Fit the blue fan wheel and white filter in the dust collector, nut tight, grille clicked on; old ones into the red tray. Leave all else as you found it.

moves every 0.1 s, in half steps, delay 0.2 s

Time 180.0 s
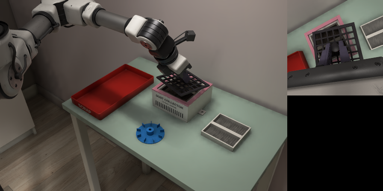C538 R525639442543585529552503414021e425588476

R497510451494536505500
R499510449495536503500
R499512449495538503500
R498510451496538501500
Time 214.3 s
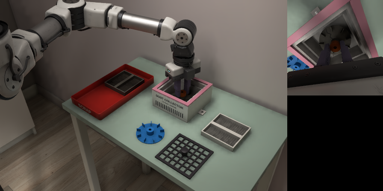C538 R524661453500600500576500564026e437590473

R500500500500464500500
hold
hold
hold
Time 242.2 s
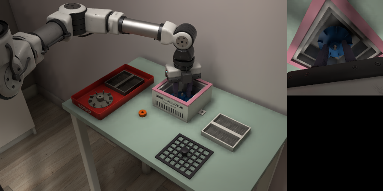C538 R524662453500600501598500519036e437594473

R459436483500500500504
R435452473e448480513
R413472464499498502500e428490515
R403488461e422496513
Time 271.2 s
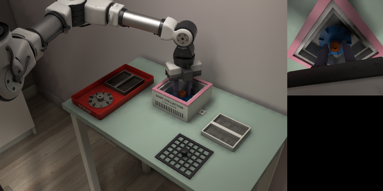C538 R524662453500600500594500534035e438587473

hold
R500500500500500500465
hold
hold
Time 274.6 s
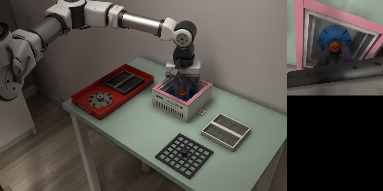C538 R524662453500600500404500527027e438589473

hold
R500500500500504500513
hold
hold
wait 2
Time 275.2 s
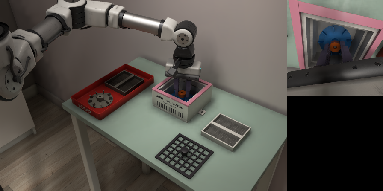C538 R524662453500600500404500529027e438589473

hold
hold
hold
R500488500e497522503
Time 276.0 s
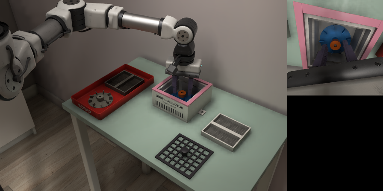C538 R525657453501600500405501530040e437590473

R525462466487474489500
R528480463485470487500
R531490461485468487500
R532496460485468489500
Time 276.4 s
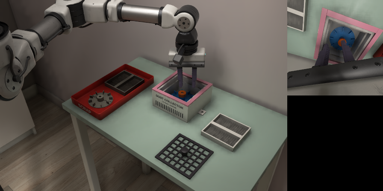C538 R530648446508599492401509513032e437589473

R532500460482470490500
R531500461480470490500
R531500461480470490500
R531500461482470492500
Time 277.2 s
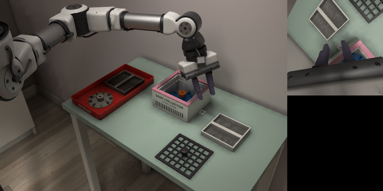C538 R543647429528592474408518464032e440597472

R529500461476472495500
R531500461476472495500
R531504461474474496500
R531514461474474496500e507542490
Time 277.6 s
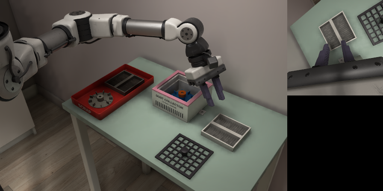C538 R549647421538586465419513443032e442602471

R528526463476476497500e506550487
R522544469480480498500
R517558480485486500500
R509550490492492500500
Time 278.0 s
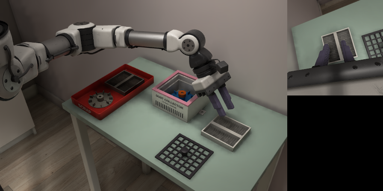C538 R555652413546578458430503429032e443612468

R504532495
R500514500
hold
hold
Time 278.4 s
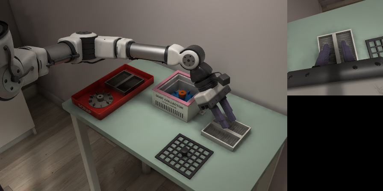C538 R557660412548576456433500426032e443617467

hold
R499506502
R499516502
R501526503
R502528501
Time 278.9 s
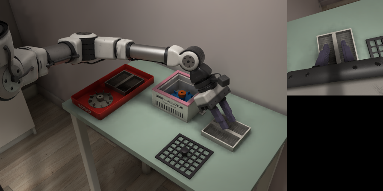C538 R556662412548576457433500426032e443618467

R500524500
R500520500
hold
hold
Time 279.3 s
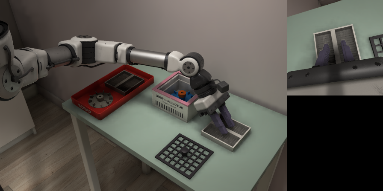C538 R557667412548576456433500426032e443620466

hold
R500500500500500500468
hold
hold
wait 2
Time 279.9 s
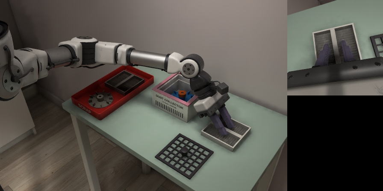C538 R557667412548576456432500426029e443621466

hold
hold
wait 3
R500488500
R500472500
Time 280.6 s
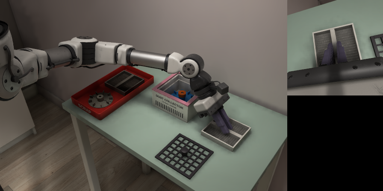C538 R557667412548576456432500426011e443621466

R497448501
R494428506
R481416526
R465422544
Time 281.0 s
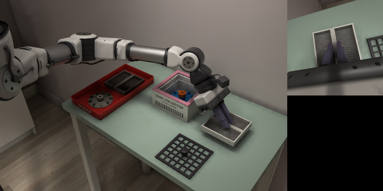C538 R556657413548576457433500426011e443615467

R448444565
R438470579
R431486585
R431492587500498500500
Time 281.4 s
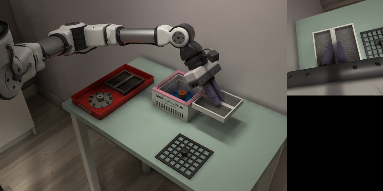C538 R548645423548576457433500426011e435610472

R431494587
R434496584
R444502571
R455508555
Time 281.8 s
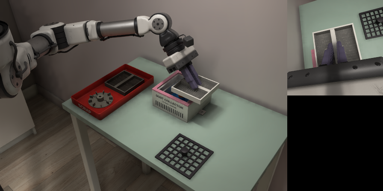C538 R532644444549576457434501425011e414612475

R473518531
R489522513
R499516504
R499506502
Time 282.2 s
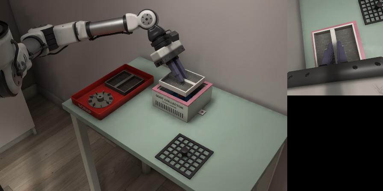C538 R525646452548576457433501425011e408613475

R500500500500498500500
hold
hold
R503502497500500508500
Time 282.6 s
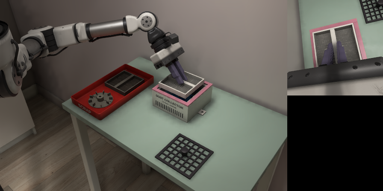C538 R525647452549576458434500425011e407614475

R504506495500500515500
R504508495
R503508499
R504506501
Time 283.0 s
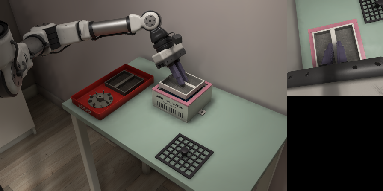C538 R526649451543579458434496425011e411612475

R506506500
R504508499499500497500
R502508501500500494500
R500510500500500492500
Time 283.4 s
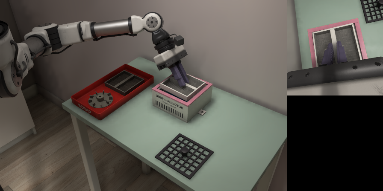C538 R527650452544579457434496425011e411613475

R498514499500500492500
R498516499
R498516499
R498512499
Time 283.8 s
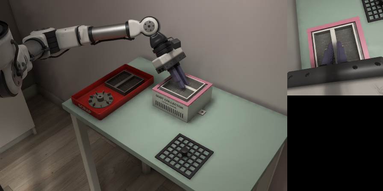C538 R526653452548577457434500425011e408616474

R498510499
hold
R500502500
hold
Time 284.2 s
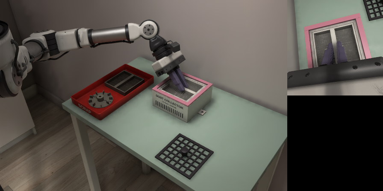C538 R526654451548577458434500425011e408617474

hold
R500502500499500502521
hold
hold
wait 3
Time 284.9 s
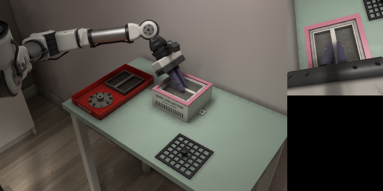C538 R526655452548577457434500425025e408617474

hold
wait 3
R500490500
R501478498
R499462489
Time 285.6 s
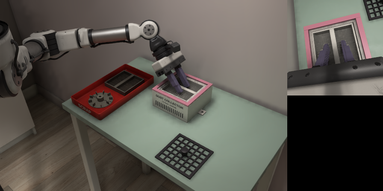C538 R526654452548577457434499425032e408617474

R500456475501500498506
R497470451e497494501
R496488425
R496502406498500499500
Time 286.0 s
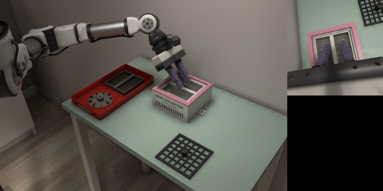C538 R526647446548577458434500425032e408614475

R496506400
R495508396
R495508396499500497500
R495508396
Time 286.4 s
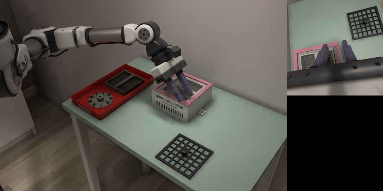C538 R525647425548576457434500425038e410614475

R495510396
R496516400499502497500e536520492
R495526408
R496542432
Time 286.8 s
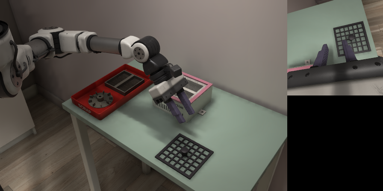C538 R523650403550575456434500425038e417616474

R497554457
R498546480
R499532496
R500516500
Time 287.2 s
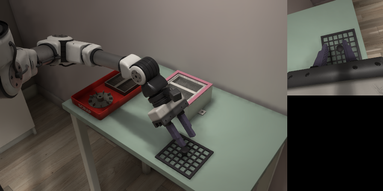C538 R522659392550575456433500425038e421622471

hold
hold
hold
R498504499
R495512496
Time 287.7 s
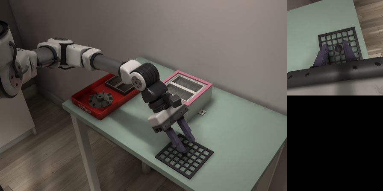C538 R522661392550575456433500425038e420623471

R495524494
R497530495
R499528497
R498520499
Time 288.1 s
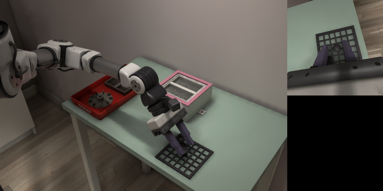C538 R522665391550574456433500425038e419626470

hold
R500502500
R500502500500498500462
hold
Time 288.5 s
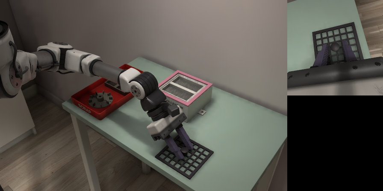C538 R521668391550574456433500425038e419627470

hold
hold
hold
hold
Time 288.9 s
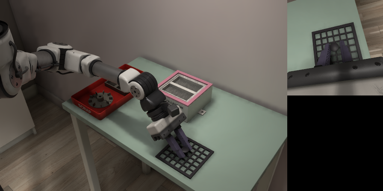C538 R521668391550574456434500425021e419627470

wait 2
R500490500
R500476500
R502450501
R501430504499498502500
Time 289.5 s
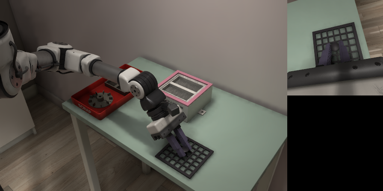C538 R521666391550574456434500425021e419626470

R502420520502488507500
R502424532503478511500
R503442543502470513500
R503464549504466514500
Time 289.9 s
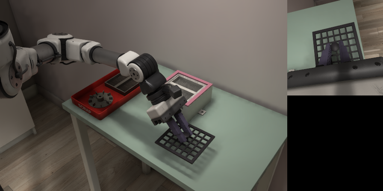C538 R522650395550577461441498420021e422617473

R503482551505464512500
R503492549505464512500
R503494551505464510500
R503494551506464508500
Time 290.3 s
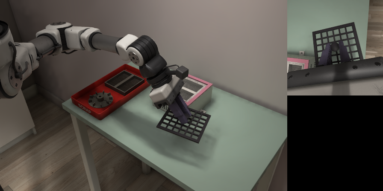C538 R522645405550583476463496407021e423610475

R503494551505462506500
R503494549505462506500
R503494549505464504500
R503494549506464502500
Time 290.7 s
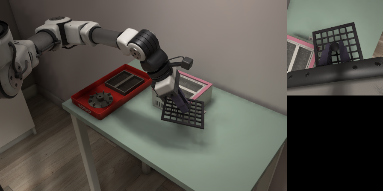C538 R523644416550586493490498400021e423606475

R503494551506462502500
R503494551504462499500
R503494551505462497500
R501494551506462495500
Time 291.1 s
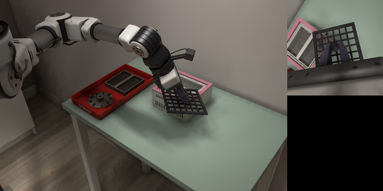C538 R524643427549587510518501402021e424603476

R502494549506464494500
R503496549507464492500
R503496549507464492500
R503494549507464490500
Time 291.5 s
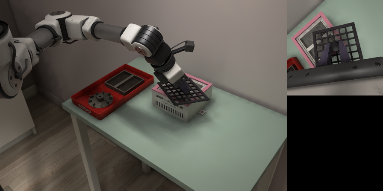C538 R525642438548584527544503410021e425602476

R502494549506464487500
R502498549506466487500
R502510547506470487500
R503524539506474487500
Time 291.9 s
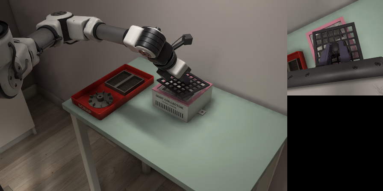C538 R525641449545578542566502425021e425603475

R501528523504484493500
R500526508503494497500
hold
R500504500
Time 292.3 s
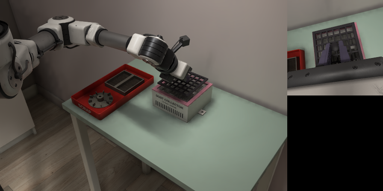C538 R526646454544574550575500434021e425607475

R500500500
hold
R500502500498500499500
R499504497494500500500
R499508496489502501500
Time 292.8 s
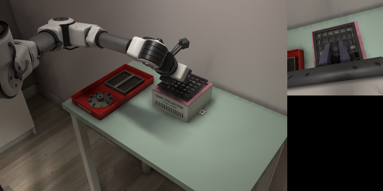C538 R526647454544574550575500434021e425607475

R499508497
R500508500
R499506504
R500506506
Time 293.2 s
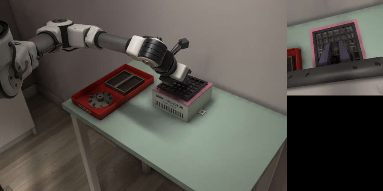C538 R526648454544577546575497434021e424609475

R500504506502500501500
R499504502504500499500
R500506500506500500500
R501508498506500500500
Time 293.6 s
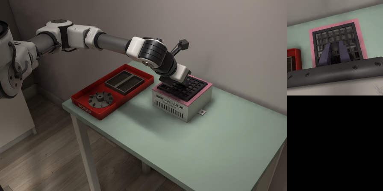C538 R526649454544576547575498434021e423609475

R501508498504500501500
R501508498
hold
hold
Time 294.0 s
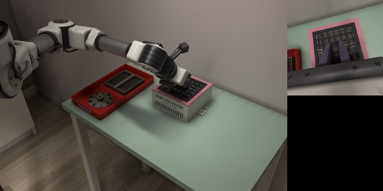C538 R526651454544574550575500434021e424609475

R500512500
R500518500
R500524500
R500528500
R500530500
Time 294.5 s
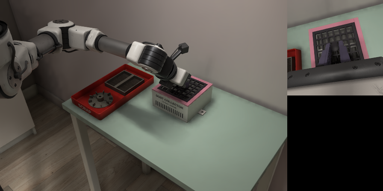C538 R526651454545574551575500434021e424609474

hold
hold
R500534500
R500538500
R500542500
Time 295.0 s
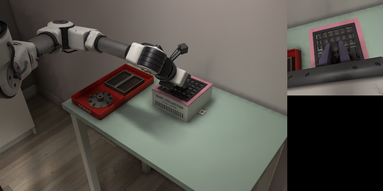C538 R526651454546573551575500434021e424610474

R500544500
R500544500
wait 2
R500538500
R500530500
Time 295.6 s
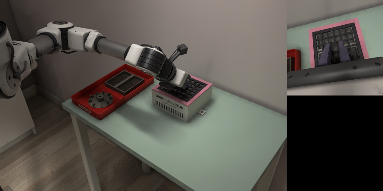C538 R526651454547572552575499434021e424610474

R500520500
R500508500
R500500500
R500494500
